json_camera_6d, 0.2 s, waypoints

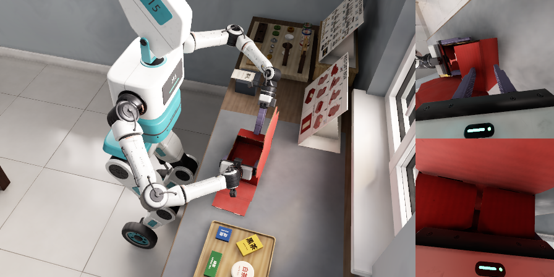R 155 94 1656, 27 -23 94, -95 -22 22, 118. L 222 -32 1681, -23 96 16, 25 -10 96, 50. Base. Camera 1298, 2 -68 -74
{"right": {"position": [0.155, 0.094, 1.656], "rotation": [-0.157, 0.947, 0.279, -0.950, -0.222, 0.219], "gripper": 0.118}, "left": {"position": [0.222, -0.032, 1.681], "rotation": [-0.940, -0.262, 0.218, 0.250, -0.097, 0.963], "gripper": 0.050}, "base": [0.000, 0.000, 0.000]}

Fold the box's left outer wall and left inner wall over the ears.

{"right": {"position": [0.152, 0.100, 1.667], "rotation": [-0.172, 0.937, 0.305, -0.950, -0.240, 0.199], "gripper": 0.113}, "left": {"position": [0.216, -0.014, 1.673], "rotation": [-0.940, -0.263, 0.215, 0.294, -0.313, 0.903], "gripper": 0.051}, "base": [0.000, 0.000, 0.000]}
